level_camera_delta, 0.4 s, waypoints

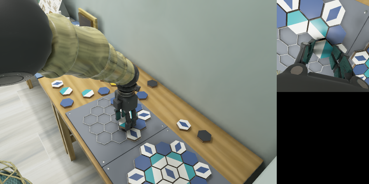R -17 629 572, 1 100 0, 62 0 -79, 55. Base. Camera 1488, 4 64 77, 100 -6 0

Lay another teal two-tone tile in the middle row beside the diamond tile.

R499515502500501500498 B500500500
